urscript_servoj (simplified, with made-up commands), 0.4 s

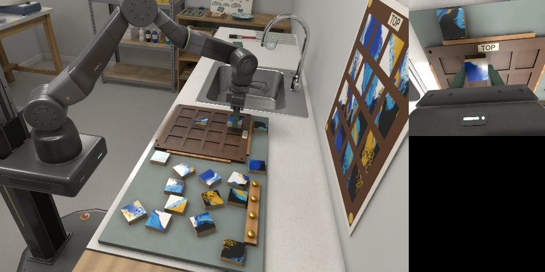R joints -26 52 57 0 71 27, 659 219 68, -1 -1 -100, -2 -100 1, 51. Torso joints 487. Base. Camera 676 -714 642, -11 81 -58, 98 17 5
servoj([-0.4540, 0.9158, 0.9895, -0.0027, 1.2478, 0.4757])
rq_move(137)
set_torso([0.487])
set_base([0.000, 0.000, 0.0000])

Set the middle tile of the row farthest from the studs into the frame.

servoj([-0.4542, 0.9235, 0.9807, 0.0045, 1.2398, 0.4803])
rq_move(163)
set_base([0.000, 0.000, -0.0001])
